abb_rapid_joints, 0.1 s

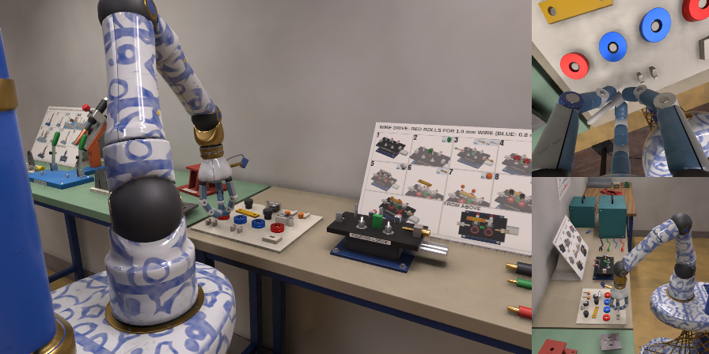R joints -58 21 -38 119 9 45 160, 415 145 46, 3 -10 -99, -81 -58 3, 11, tips 0 -15 146, 10 5 144, -12 8 145. Torso joints 502. Base. Camera -300 -451 389, 82 52 -26, 53 -85 -2
MoveAbsJ [-58.3,21.0,-37.5,118.8,9.4,45.1,160.0], vmax, fine, tool0;
g_MoveTo 11.0;
Set_thumb [0.0,-14.7,145.6];
Set_index [9.9,5.3,143.9];
Set_middle [-11.9,8.2,145.5];
Set_torso [502.0];
Set_base [0.0,0.0,0.0];

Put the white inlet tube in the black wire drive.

MoveAbsJ [-54.5,11.4,-36.3,125.4,5.3,37.1,142.2], vmax, fine, tool0;
g_MoveTo 0.0;
Set_thumb [0.0,-0.7,138.6];
Set_index [-3.1,-0.7,136.9];
Set_middle [3.1,-5.8,134.5];
Set_base [0.0,-0.1,0.0];
